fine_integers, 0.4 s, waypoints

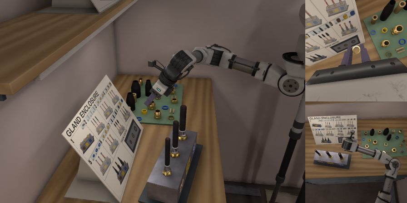R 812 221 182, 57 -6 -82, -10 -99 0, 24. Base. Camera 563 1127 708, 22 -84 -49, -97 -24 -1
81233,22072,18194,29657,-1537,9267,2380,0,0,0

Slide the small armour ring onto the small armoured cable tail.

75400,34717,23149,30095,819,9425,11,-2,-1,0
